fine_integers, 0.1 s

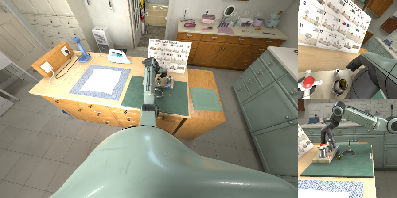R 750 -227 99, 0 0 -100, 48 -88 0, 115, tips 19 -13 147, 30 123 150, 8 126 150, -13 48 80. Camera 100 -13 762, 55 -10 -83, -18 -98 0
75044,-22738,9865,-30416,-7696,34,11520,1900,-1340,14713,3011,12260,15005,765,12596,14987,-1328,4833,7955

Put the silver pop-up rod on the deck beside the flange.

75048,-22742,10008,-30417,-7695,34,11520,1904,-897,14811,3071,12277,14962,818,12408,14985,-1332,4808,7896
